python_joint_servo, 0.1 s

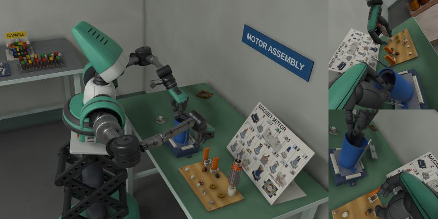R joints -37 105 51 111 115 -56 -22, 480 -256 172, 0 0 -100, 64 77 0, 25, tips 15 27 124, 23 67 126, 6 67 126, -10 40 66, -21 39 59. L joints 103 38 -80 121 -103 67 -147, 421 -36 189, 7 0 -100, -59 81 -4, 0, tips 16 -38 124, 16 -58 125, 7 -45 63, -10 -43 56, -22 -42 51. Torso joints 231. Base. Camera 75 -1472 1161, 16 83 -54, 99 -17 3
right.servo_j([-0.637, 1.834, 0.886, 1.936, 2.009, -0.976, -0.387])
right.gripper.move(0.025)
right.move_thumb(0.015, 0.027, 0.124)
right.move_index(0.023, 0.067, 0.126)
right.move_middle(0.006, 0.067, 0.126)
right.move_ring(-0.010, 0.040, 0.066)
right.move_little(-0.021, 0.039, 0.059)
left.servo_j([1.792, 0.657, -1.395, 2.110, -1.800, 1.163, -2.572])
left.gripper.move(0.000)
left.move_thumb(0.016, -0.038, 0.124)
left.move_index(0.016, -0.058, 0.125)
left.move_middle(0.007, -0.045, 0.063)
left.move_ring(-0.010, -0.043, 0.056)
left.move_little(-0.022, -0.042, 0.051)
torso.move(0.231)
base.move(0.000, 0.000, 0.000)

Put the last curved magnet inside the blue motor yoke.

left.servo_j([1.793, 0.656, -1.394, 2.109, -1.800, 1.164, -2.572])
left.move_thumb(0.016, -0.037, 0.124)
left.move_little(-0.021, -0.041, 0.052)
